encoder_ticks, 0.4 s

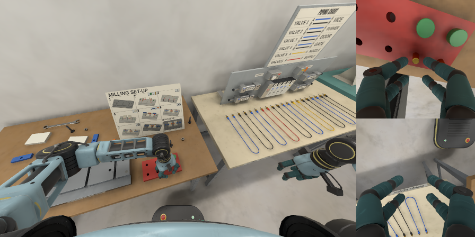R joints 109 120 -119 129 75 -86 -78, 269 -451 161, 0 0 -100, 0 100 0, 40, tips 19 -28 131, 19 28 131, -19 28 131, -19 -28 131. L joints 51 32 -87 111 -120 82 19, 313 47 46, -12 -7 -99, 50 -87 0, 24, tips 19 20 131, 19 -20 131, -19 -20 131, -19 20 131. Torso joints 822. Base. Head 0 50. Camera 130 -2 668, 65 0 -76, 0 -100 0
3291,3417,691,3516,2899,1066,1156,40,19,-28,131,19,28,131,-19,28,131,-19,-28,131,2632,2412,1053,3314,688,2987,2269,24,19,20,131,19,-20,131,-19,-20,131,-19,20,131,822,0,0,2048,2047,2614

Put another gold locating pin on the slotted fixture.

3291,3416,691,3516,2899,1066,1156,40,19,-28,131,19,28,131,-19,28,131,-19,-28,131,2629,2411,1050,3311,682,2981,2268,21,19,15,131,19,-18,131,-19,-18,131,-19,15,131,822,0,0,2048,2048,2614
